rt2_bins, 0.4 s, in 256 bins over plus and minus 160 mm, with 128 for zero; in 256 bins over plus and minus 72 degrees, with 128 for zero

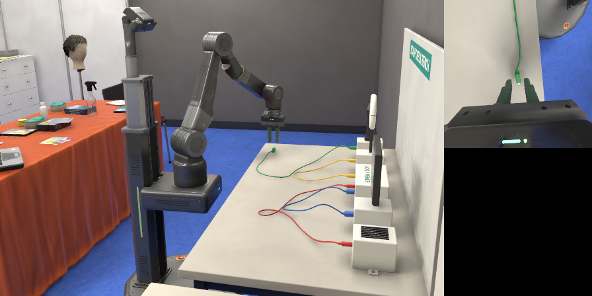R 373 330 861, 0 0 -100, -99 14 0, 26. Base. Camera 689 -1828 1472, -24 93 -28, 97 25 -3

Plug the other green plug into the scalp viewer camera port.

0 120 129 123 130 140 131 205 128 128 128
